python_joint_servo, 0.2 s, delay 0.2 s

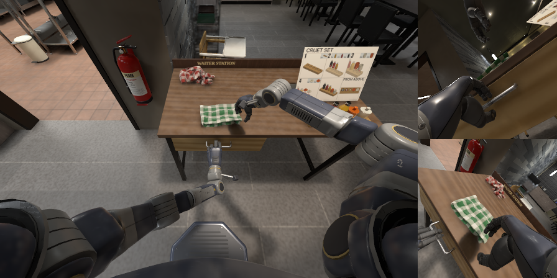R joints 41 78 -91 79 67 -50 18, 612 -160 934, 0 0 -100, 91 41 0, 46, tips 15 17 124, 24 77 125, 6 77 125, -10 40 66, -21 39 60. L joints -36 29 -37 17 -100 -68 146, 564 -47 730, 85 0 -53, -53 0 -85, 28, tips 15 -25 124, 24 -68 126, 7 -68 126, -10 -40 66, -21 -39 60. Torso joints 600. Base. Head 0 54. Camera 107 -2 1451, 58 0 -81, 0 -100 0
right.servo_j([0.723, 1.357, -1.595, 1.376, 1.174, -0.880, 0.320])
right.gripper.move(0.046)
right.move_thumb(0.015, 0.017, 0.124)
right.move_index(0.024, 0.077, 0.125)
right.move_middle(0.006, 0.077, 0.125)
right.move_ring(-0.010, 0.040, 0.066)
right.move_little(-0.021, 0.039, 0.060)
left.servo_j([-0.622, 0.503, -0.638, 0.293, -1.747, -1.185, 2.540])
left.gripper.move(0.028)
left.move_thumb(0.015, -0.025, 0.124)
left.move_index(0.024, -0.068, 0.126)
left.move_middle(0.007, -0.068, 0.126)
left.move_ring(-0.010, -0.040, 0.066)
left.move_little(-0.021, -0.039, 0.060)
torso.move(0.600)
base.move(0.000, 0.000, 0.000)
head.move(0.000, 0.949)

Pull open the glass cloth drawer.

right.move_index(0.024, 0.078, 0.125)
right.move_middle(0.006, 0.078, 0.125)
right.move_little(-0.021, 0.039, 0.059)
left.servo_j([-0.631, 0.516, -0.636, 0.266, -1.743, -1.183, 2.554])
left.move_ring(-0.010, -0.040, 0.067)
